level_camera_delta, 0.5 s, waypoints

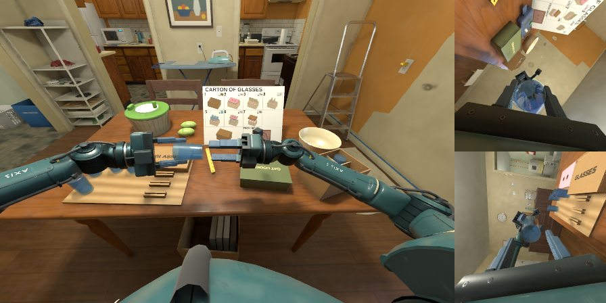R -36 274 327, -100 0 2, 1 94 35, 62. L -129 278 335, 93 17 33, 1 -90 44, 51. Base. Head -9 40. Camera 1267, 0 64 77, 100 0 0

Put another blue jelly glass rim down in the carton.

R472502499499500499499 L500500500500500500491 B500500500
